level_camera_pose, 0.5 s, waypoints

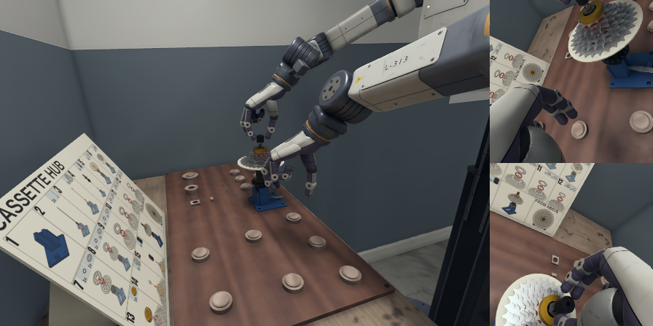R 35 167 681, -2 100 0, -100 -2 0, 25, tips 15 27 125, 24 67 125, 7 67 125, -10 40 66, -21 39 60. L 90 247 508, 0 100 0, 85 0 -53, 61, tips 15 -8 124, 24 -85 125, 6 -85 125, -10 -40 66, -21 -39 60. Base. Camera 1210, -2 34 94, 100 5 0
R509542420498600500400498500025t500500500i500500500m500500500r500500500l500500500 L523562377500600500585500447061t500500500i500500500m500500500r500500500l500500500 B500500500

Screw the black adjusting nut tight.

R509542420498600500400498500000t500509500i500491500m500491500r500500499l499500499 L523562377500600500585500447062t500501500r500500499
